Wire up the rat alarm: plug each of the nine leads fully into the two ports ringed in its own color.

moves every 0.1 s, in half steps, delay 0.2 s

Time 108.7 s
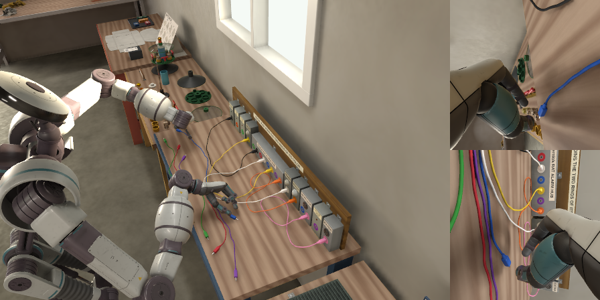C538 R491787519559563449567497575009t521537653i523579655m508554593e424781419 L419786687439563547441503419009t522463653i523421655m508446593e335705667

R496514499500494500500 L501512498
R491528498500488500500 L501526498502502501500
R493534496500488500500 L500532498502504501500
R499530496500492500500 L500528498e506502499
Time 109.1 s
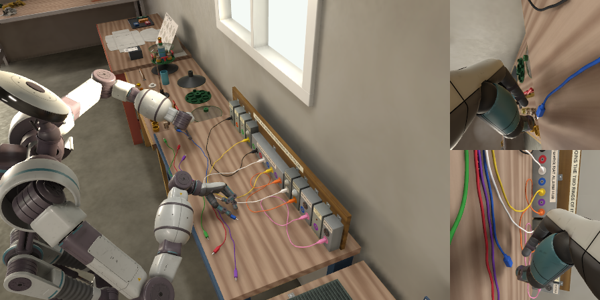C538 R490789519560563451564498576009t521537653i523579655m508554593e424781417 L419788687439563547441503419009t522463653i523421655m508446593e335705667

R500524498500496500500 L500522500e508500498
R500516500 L500516500e503506497
R500508500
Lt500500501
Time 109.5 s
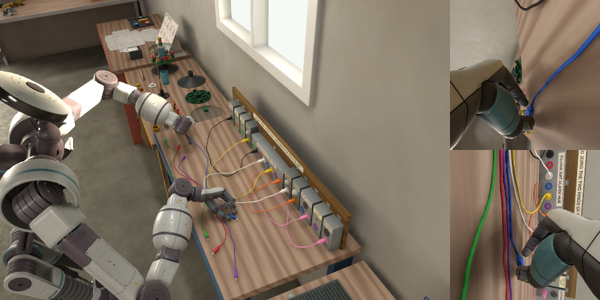C538 R490795518563563454560498580009t521537653i523579655m508554593e421781413 L420793687439562549440504420009t522463653i523421655m508446593e337707667

L500502500
hold
Rt501503500i501495499m500500498
Rt501504500m500499496 Lt501501500
R500502502
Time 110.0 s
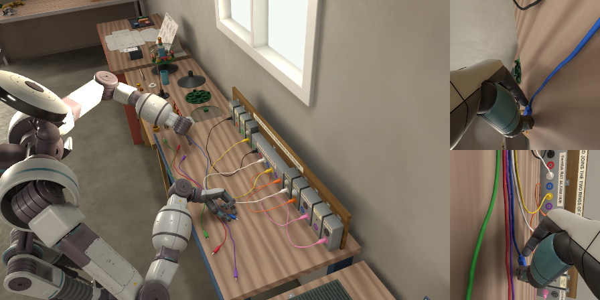C538 R490796518563563454560498580009t521537653i523580655m508554593e420781413 L419794687439562549440503420009t521462653i523420655m508446593e337708666

R502502501m500500496 Li500500499
Rt500501500m500500496 Lt501501500
Rm500500496
Ri500501500m500501497 Lt502502500
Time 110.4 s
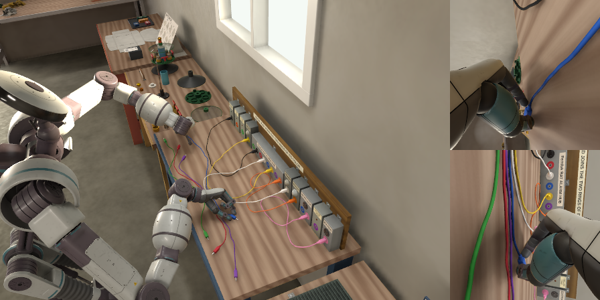C538 R490796518563563454560497580004t522540653i524575654m509554589e420781413 L419794687439562549440504420009t521463653i523420655m508446593e337708666

Lt502500500i500499500
R500502500500502500500t500504499i500497500m500501500 Lt501495499i500503499m500500498
R500504502500506500500t501508497i501492498m500500499 L500502500t501489498i501508498m500501496
R500504502500508500500t501511497i502489497m500500497 L500504500t502486496i502512497
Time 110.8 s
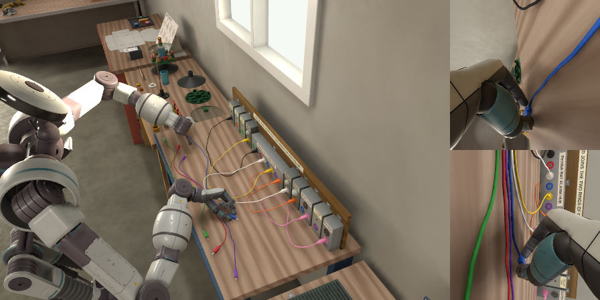C538 R490796518563563454560497580004t522541653i524575654m509555585e420781413 L419794687439562549440503420009t521463653i523421654m508446593e337708666

Ri502489497m500500496 Lm500500496
Lt501493498m500500496
Rm500501497 Lm500500496
Rt501508498i502489497 Li502509498m500500496
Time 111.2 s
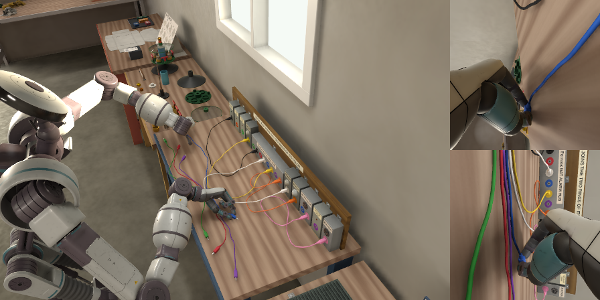C538 R490796519561563452563497577000t522545652i524573654m509555581e420782415 L419794687439562549440504420000t522454651i524425653m509446589e337708666

Lm500500496
R502500500t501509498i502488497m500500499 L500500500i502510497m500500496
R502494500 L500492500t501493498m500500496
R502480500 L500480500i501510497m500500497
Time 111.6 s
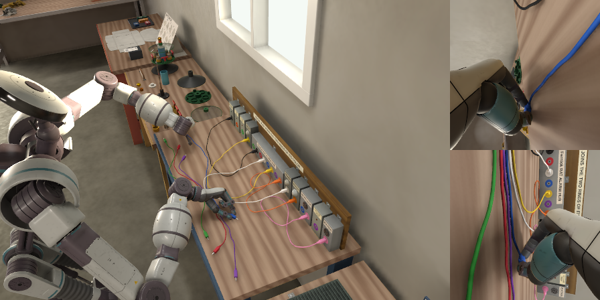C538 R490796519561563452563497577000t522545652i524573654m509556579e420782415 L419794687439562549440504420000t521454651i524425654m509446584e337708666

R500466498t501507498i501493498 L500466500t501494498i500507498m500499497
R500468498t501504499i500497499 L500468500t501498500i500503500
R500484500 Lt501499500i500501500m500499499
Rm500500501 L500498500
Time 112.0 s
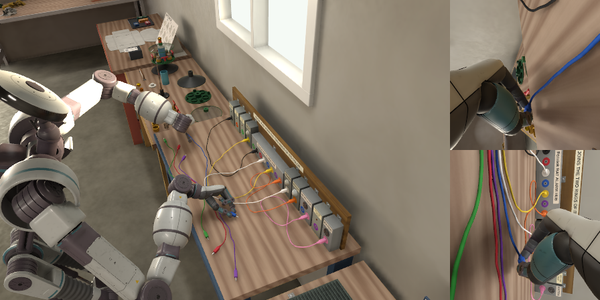C538 R490791518561563452563497577000t521544652i524572654m509556579e421781415 L420789687439563549439504420000t521455651i524426653m509445579e336706667

Lt500497500i500503500
Ri501495499 Li500503499
Lm500500501
Lt501496499i501504499
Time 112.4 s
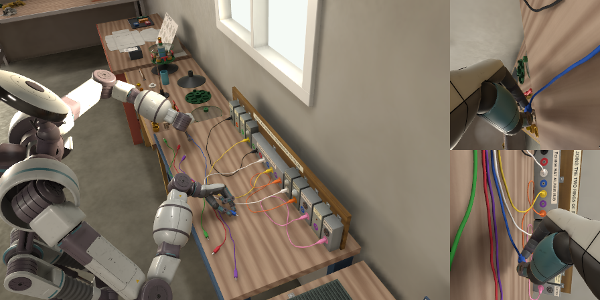C538 R490790519561563452563497577000t522544653i524573655m509556579e422781416 L419788687439562549440503420000t521456652i524426654m509445579e335706667

hold
hold
Le494510501
Re506498499 Le488528501
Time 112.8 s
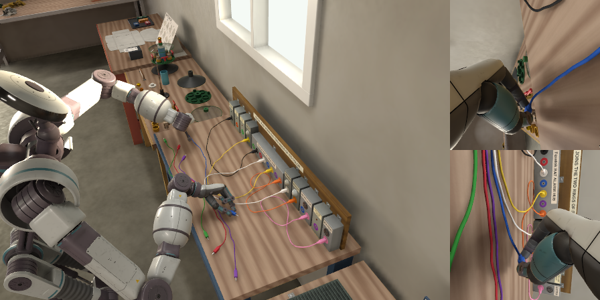C538 R490790519561563452563497577000t522543653i524573655m509556579e422781416 L419788687439562549440504420000t522456652i524426654m509445580e335706667

Le484538500
Le483540498
Le485540498
Lt500495499i500506499e484540496
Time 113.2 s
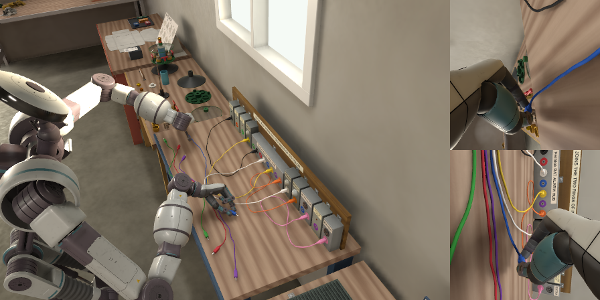C538 R490790519561563452563497577000t522543653i524573655m509556579e423780416 L419788687439563549440503420000t522456652i524426654m509445580e333710667

Lt500496499i500504499e484540496
Le486538495
Lt501495499i501505499e488542493
Le488540493
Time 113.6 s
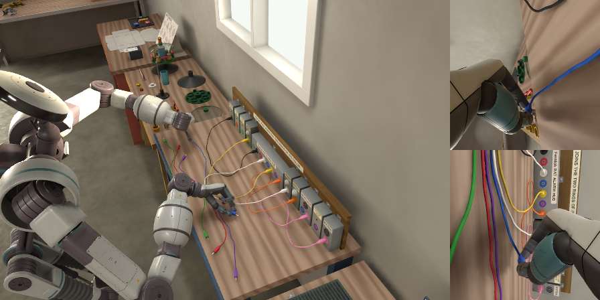C538 R490790519561563452563497577000t522543653i524573655m509556579e423780416 L419788687439563548440503420000t521456653i524426654m509445580e330719666

L500500500e490538492
Le489542490
Le491542488
Lt501493498i501506498e491542488
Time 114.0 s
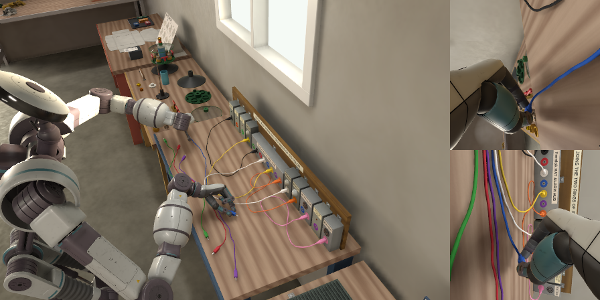C538 R490790519561563452563497577000t522543653i524573655m509556579e423781416 L419788687439563548440503420000t521456653i524426655m509445580e327728665

Lt501494498e490542486
Le492544485
L502500500t501494499e494544483
Le493548481
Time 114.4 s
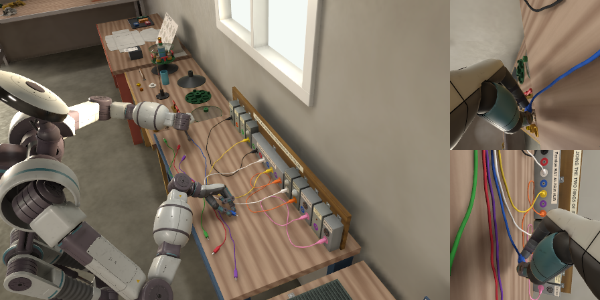C538 R490790519561563452563497577000t522543653i524573655m509556579e423780416 L419788687439563548440503420000t521455653i524427655m509445580e325737662

Lm500500499e493546479
Lt501493498e495548479
L500500500502502501500t501494498e496548476
Lt501493498e498550474
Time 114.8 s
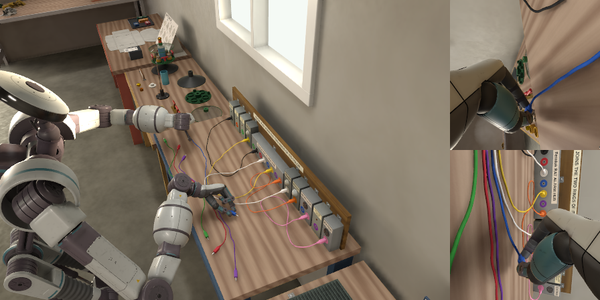C538 R490790519561563452563497577000t522543653i524573655m509556579e423780416 L420788687439563548440503420000t521456653i524427655m509445579e323747658

Lt501494498e499550471
Le501552469
Lt502492498i501507498e502550467
Lt501493498i500506498m500499500
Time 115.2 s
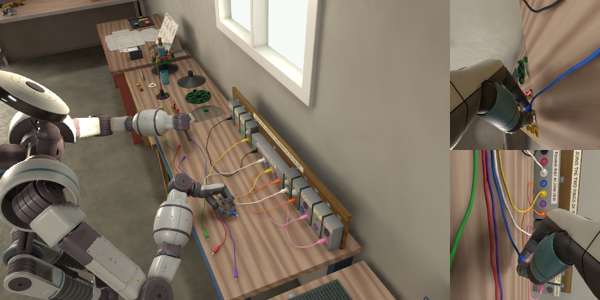C538 R490790519561563452563497577000t522543653i524573655m509556579e423780416 L419788687439563549439503421000t521455653i524427655m509445579e323758652

Lt501494499i500505499
hold
Lm500500501
Li501506498
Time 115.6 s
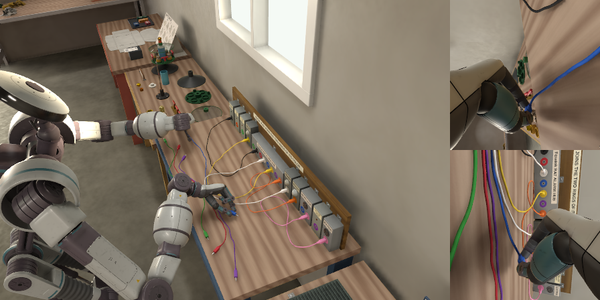C538 R490790519561563452563497577000t522543653i524573655m509556579e423780416 L419788687439563549439503421000t521455653i524426655m509444579e323764648

L500498498
R502492500500498500500 L506482492500506500500
R506482499500496500500 L516458482500516500500
R509472496500490500500 L532452461500526500500
R511464495500484500500t502505499i500494498 L547466441500534500500
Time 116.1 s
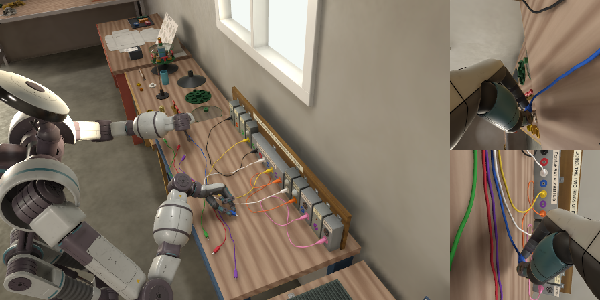C538 R490789519561563452563497578000t522543653i524573655m509556579e423780415 L420787687440562550438503422000t521455653i524426655m509444580e323764649

R521464493500482500500 L557482428500536500500
R531470490500482500500 L559494428498538500500t501493498i501507498
R536480489502480501500t501507498i501494498 L560500427498538500500t501492497i501508497m500500499
R540488488502480500500t501508498i501493498 L558502426500538500500t502490497i502510497
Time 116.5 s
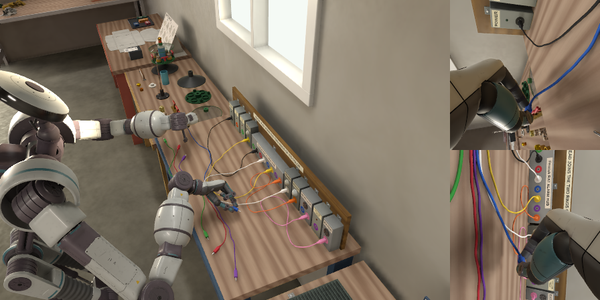C538 R493782518566562458555498584000t522543653i524572655m509556579e425775411 L430779676454562563421504438000t521455653i524426655m509444580e324763649

R544492485500480500500t501510497i501491497m500500499 L558502426500538500500t502489497i502511497
R544496485500478500500t501511497i501490497 L558502426498538500500t502487496i502512496e516502496
R544498485502478500500t502512496i502488496 L559500428498538500500i502513496e518500498
R542502486502480501500i502487496 L559500428498538500500e517502496
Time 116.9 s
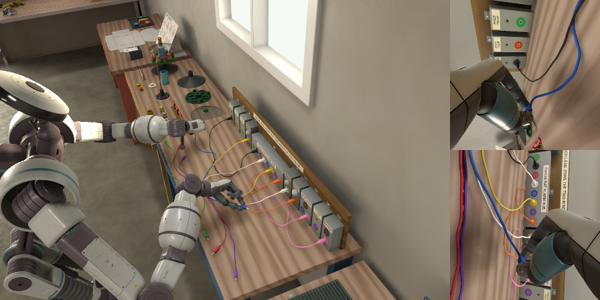C538 R502779516571563468542498591000t522544653i524572655m509556579e427769402 L443779660473562574407503463000t521455653i524427654m509444579e327765647

R542500486500480502500 L559504428498538499500e517504494
R544498487500480500500t501512497 L559500430500538498500
R544500487500478500500 L557502430500538500500
R544502485500478500500 L557500430498538500500
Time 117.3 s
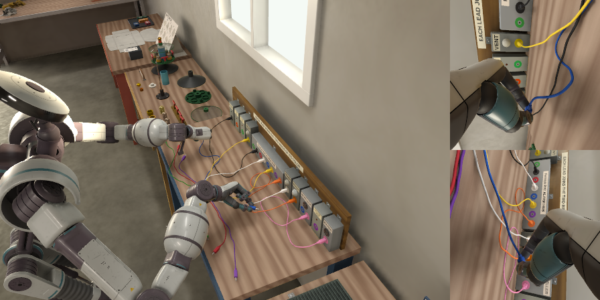C538 R512779513575563480528498596000t522544652i524572655m509556579e428761394 L457779644494562578400502491000t521455653i525427655m509444579e332765646

R546500485502480500500e509456471 L557502430498540499500
R544502485502480501500 L559502432498540499500
R544498485500480502500 L559502432498538500500
R544500485500478500500 L559502432498538500500e529488499
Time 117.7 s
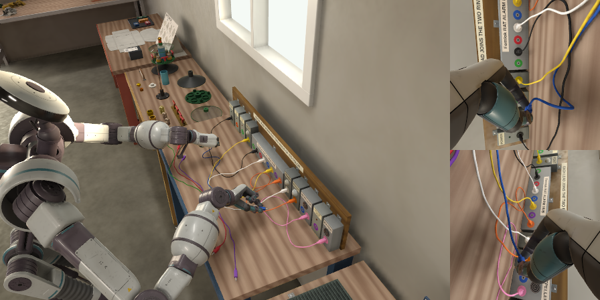C538 R521779511577563491513498599000t522544653i524572655m509556579e430753388 L471779628517562577402502520000t521455653i525427655m509444579e337766644

R544502487500478500500 L560502434498540499500
R544502485500480502500 L560502434498540499500
R543502490500480502500 L558502436498538500500
R545504489500480500500 L560500436498538500500
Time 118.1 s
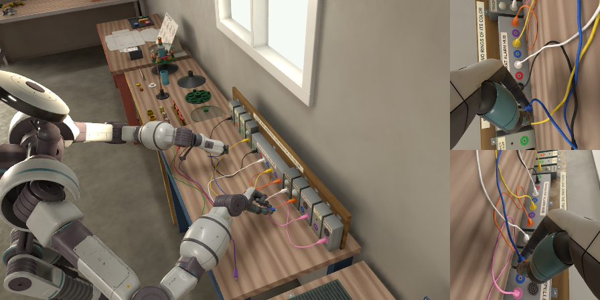C538 R531779508578563503497498600000t522544653i524572655m509556579e433744385 L485779613538562569412502547000t521455653i525427655m509444579e344764643

R546508493500480500500t502511496i502489496 L560502436498540500500
R544510495500480502500t502512496i502488496 L560500436498540500500
R543512500500480502500t501510497i501490497 L563500437498538500500
R540516505500480500500t501505498i501495498 L566504441498538499500
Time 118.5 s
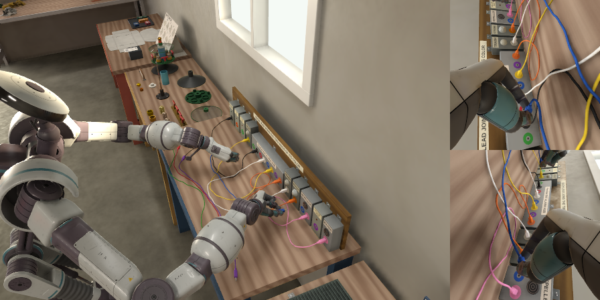C538 R541780506576563515483498598000t522544653i524572655m509556579e437736385 L498779597555562555429502570000t521455653i525427655m509444579e353761641

R535520510502482500500t501505499 L572514458498538500500t503487496
R533522510502486500500m500500501 L578522483498536500500
R527518510 L573524505496528501500
R521512509e512504522 L556522519498518500500
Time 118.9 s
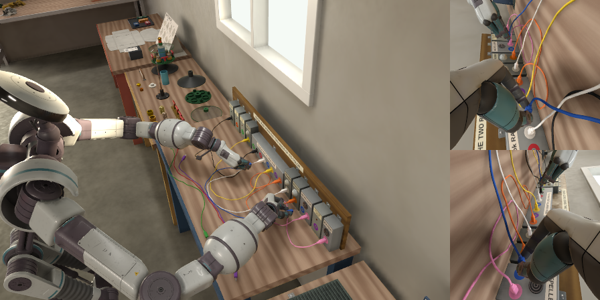C538 R549783508573563526469497595000t522543653i524572654m509556579e441738392 L513780584568563537451501587000t521455653i525427655m509444579e365754639

R510506506498500499500 L531514517
R502500501 L510506508i501512496
R498498499500500500500 Lt503489497i501510497
Lt502493498i500506498
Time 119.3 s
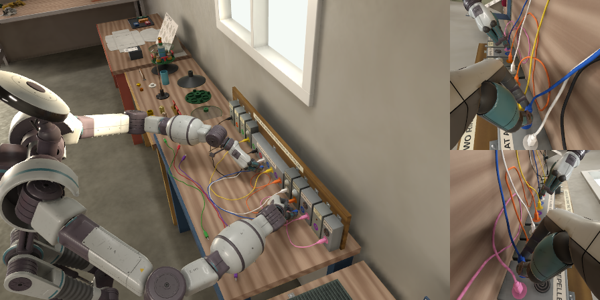C538 R554787509572563529466497594000t522543653i524572654m509556579e443740397 L525785584573563527464502593000t522455653i525427655m509444579e374746638

Lt502495498i500505498
hold
R502502501 L503500503499502502500m500500501
R506502501501502498500 L504498507497504505500
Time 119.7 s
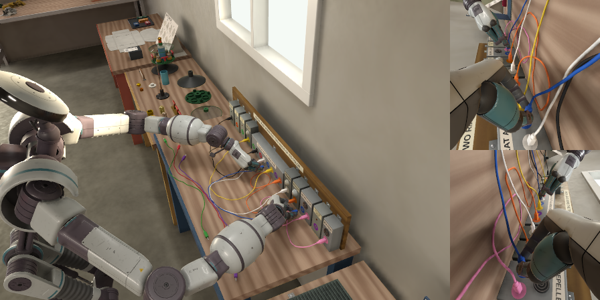C538 R554786509572563528465497594000t522543653i524572654m509556579e443740397 L526785585573563526465502594000t522455653i524426655m509444579e374746638

R506500501 L506496509497504503500
R507500502 L506500507
R507498502 L507500502
R507500502 L509500502
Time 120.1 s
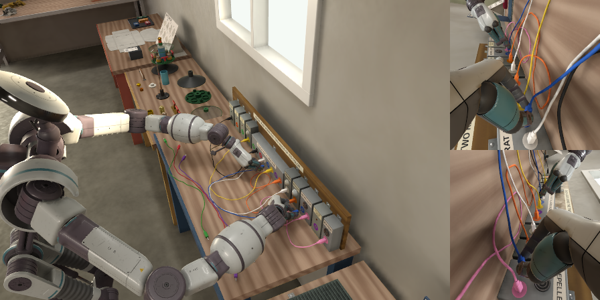C538 R555787509573562528466497594000t522543653i524572654m509556579e443741397 L526785586572565523467503594000t522455653i524426654m509444580e375745638

R509502502 L509500504
R511502503 L509502504
L507502502
R502500501t500506498 L504500501t501494499
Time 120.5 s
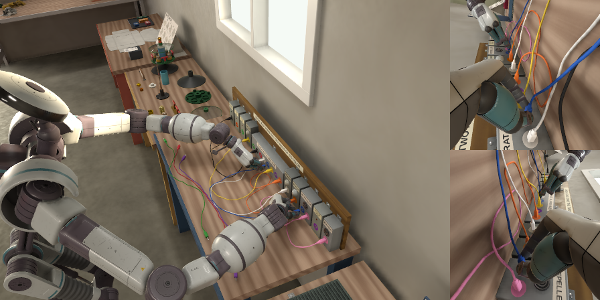C538 R556787510573562528466497594000t522543653i524572654m509556579e443741399 L528785586572565523467503594000t522455653i524426654m509444580e376744637

Lt500492498i501507498
Ri500495499 Lt500491498i501508498m500500499
Lt501490497i502510497
Lt501488497i502511497
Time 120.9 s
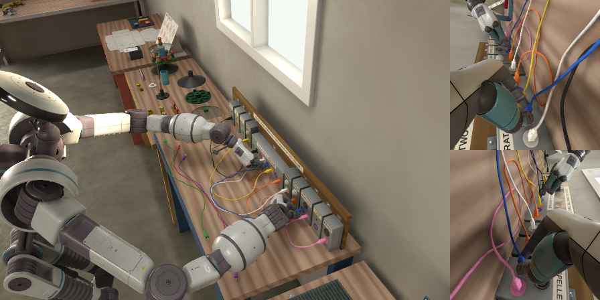C538 R557787510573562528466497594000t522543653i525572654m509556579e444741400 L529785587572565523467503594000t523455653i524426654m509444580e377744637

Rt501507498i501492498 Lt501487496i502513496
R502502501t501511497i502488496 Lt502482494i503518494m500500501
R505502503t502520493i503480492m500500501 L505500503t503472488i505528488
R509502504t503528489i505472488 L509500504t503470487i505530487
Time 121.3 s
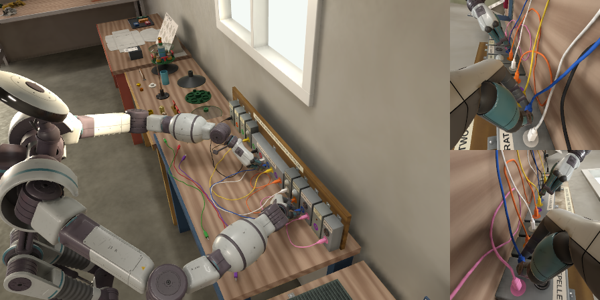C538 R557787510573562528466497594000t522544653i524573655m509556579e444741400 L529785587572565523467503594000t522454653i524426654m509444579e377744637

R516504504t504531487i506471487m500500499 L514502507t503470487
R517506504m500500499 L517504510m500500499
R518506506 L517506510
R520506505 L519508510i504531486e511492493
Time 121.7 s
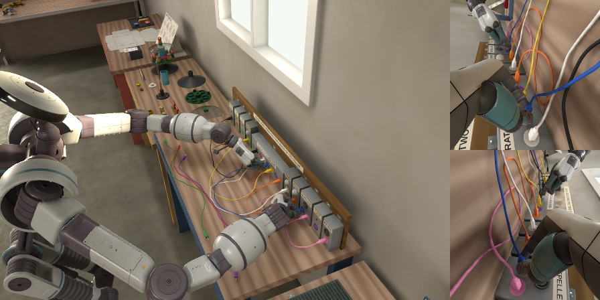C538 R558787511573562528466497594000t522545653i525571654m509556580e444742401 L530785587572565523467503594000t522453653i525427654m509444580e378744636

R524508504t504529488 L521510511
R524510506 L522512515
R522510505 L520512514
R521510503 L520512514
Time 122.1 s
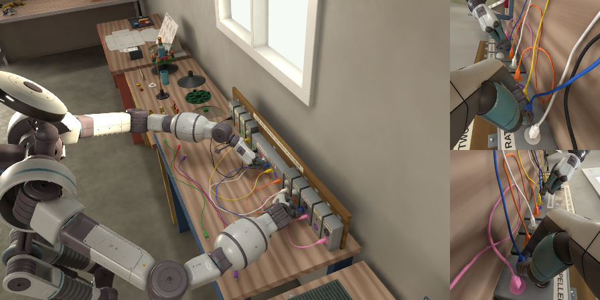C538 R560787511573562528466497594000t522545652i524571654m509556579e445742404 L531784588573565523467503594000t522453652i525427654m509444579e379743635

R523510503
hold
hold
R515508502 L513510511
R511506501 L508506506
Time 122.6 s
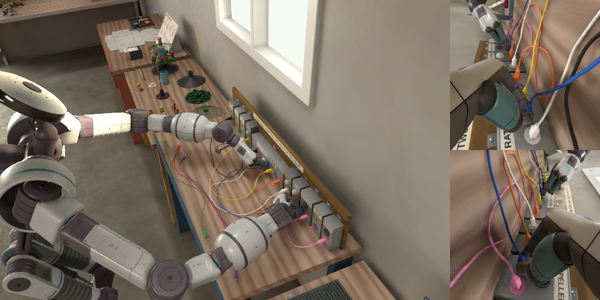C538 R560787512573562529466497594000t523545652i524571654m509556579e445742405 L532785588573565522468503595000t523453652i525427654m509444579e380743635

R506504501 L505504503
R502502500t502522492i504478491 L500500502t502478491i503523491
R500500500t501508498i502492498 L500500500t501492498i501508498
R500500500t501500500i500501500 L498500500t501500500i501500500
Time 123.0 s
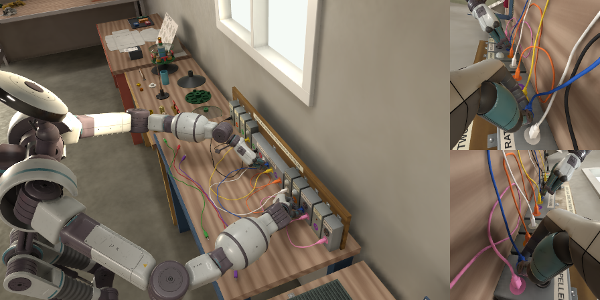C538 R560787512573562528466497594000t522545652i524571654m509556579e445742403 L531785588572565523467503594000t522453652i525427654m509444579e379743635

R500500500t501500500 Lt501500500i501499500
R498498499t500500499 L496498501t500500499
R493490498t500500499i499500499 L493490498t500501499i500500499
R484480494t501500499e497484478 L486482495
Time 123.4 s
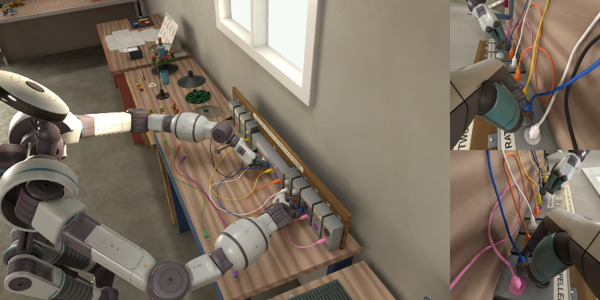C538 R560787512573562528466497594001t522543653i524573655m509556579e445742403 L531784588572565523467503594000t522455653i525424655m509444579e378743636

R466468486t500496500i499504500m500500501e490476459 L477478491t500505500i499497499m500500501
R448464480500502500500t500495501m500501504e482472443 L469482489t500507501i499496500m500501506
R446470480500512500500t499495501i499505501m500500506e479466439 L462484489t499507501m500502509
R453482483500520500500m500499510e483462447 L459486492500498500500i499499501m500502509
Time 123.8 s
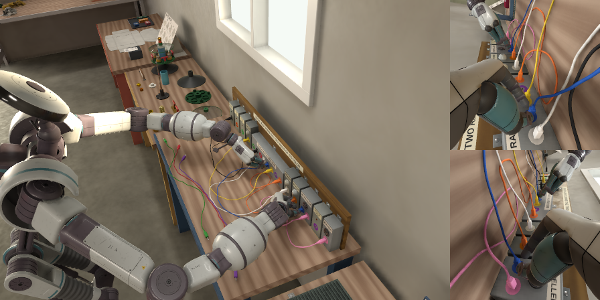C538 R556783510573562528466497594002t522542652i524574654m509556579e444739398 L528781587572565523467503594002t522456652i525424654m509444579e376742638

R458490488500524502500e486466458 L457488500500496500500m500500507
R463498493500526502500m500501504e485490471 L457494509500492500500m500500503
R468494496500528500500m500500503e480522484 L456492515500490500500m500500503
R468500494500532500500e474552494 L451500520498488500500m500500503
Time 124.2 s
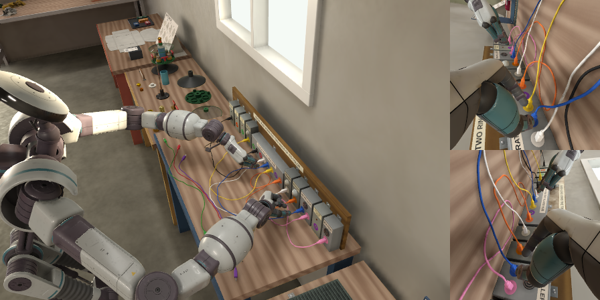C538 R546779506576562520477498597009t522538653i523579655m509555587e439731386 L521779585572565524466503594009t522462653i524420655m509446588e370743643

R467500492502536500500e471562501 L449498527500484500500
R467500490500538500500m500500502e475560506 L447502527500482500500
R467498490500538500500 L450500531500480500500
R467502490500538500500 L448502531500480500500
